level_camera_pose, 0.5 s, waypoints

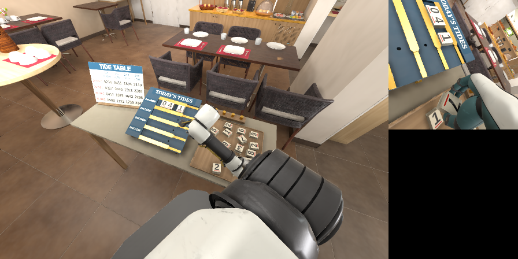R 66 545 449, 21 98 2, -15 1 99, 35, tips 15 24 124, 24 73 125, 6 73 125, -10 41 57, -21 41 52. Base. Head -40 50. Camera 674, 1 78 62, 100 -2 0
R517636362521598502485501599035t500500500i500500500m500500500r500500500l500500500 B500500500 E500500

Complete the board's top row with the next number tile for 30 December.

R500628383522592533416500555020t502520494i499488498m500490497r500502499 E501500
